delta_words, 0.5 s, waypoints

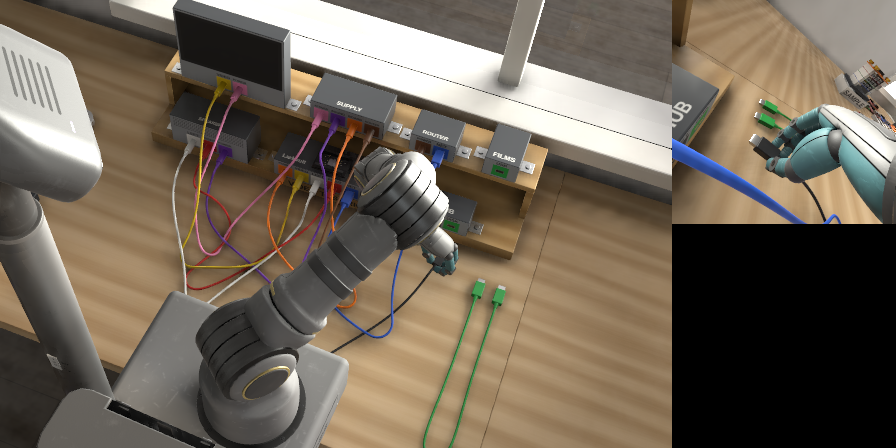R 219 1329 823, 9 99 6, 78 -4 -63, 9, tips 13 29 104, 19 52 105, 5 48 105. Base. Camera 2160, 3 83 56, 100 -4 0

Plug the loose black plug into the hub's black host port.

R left 29 up 3 away 10 tipnear 1 ccw 15 tipright 1 close 9t502521491i499489496m500491495 B500500500
